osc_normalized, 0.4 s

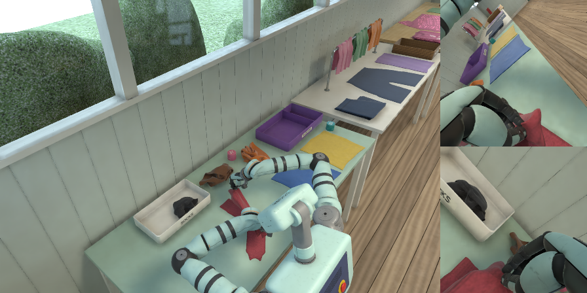R 591 -262 145, 6 1 -100, 100 1 6, 0, tips 13 37 102, 18 47 105, 4 46 104. L 337 -135 145, 1 -4 -100, -25 97 -4, 0, tips 14 -37 102, 17 -49 104, 4 -48 104. Base. Camera -165 632 1267, 55 -59 -59, -75 -66 -5

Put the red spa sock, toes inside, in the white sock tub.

[-0.090, -0.290, -0.020, 0.000, 0.000, 0.000, 1.00, 0.000, 0.000, 0.000, 0.000, 0.000, 0.000, 0.000, 0.000, 0.000, -0.096, -0.289, -0.014, 0.006, 0.000, 0.088, 1.00, 0.000, 0.000, 0.000, 0.000, 0.000, 0.000, 0.000, 0.000, 0.000, 0.000, 0.000, 0.000]
